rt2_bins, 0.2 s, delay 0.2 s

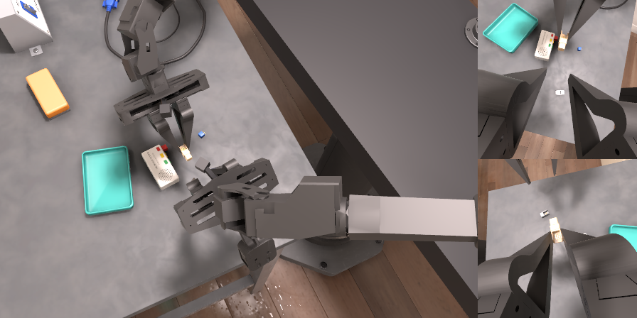R 476 -55 890, 1 63 -78, 100 1 2, 11. L 473 29 909, 2 -63 -78, -100 -2 -1, 30. Camera 603 287 1623, -25 -34 -91, -86 50 5

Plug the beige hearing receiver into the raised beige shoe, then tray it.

0 154 115 115 127 129 101 228 126 130 128 128 129 128 140
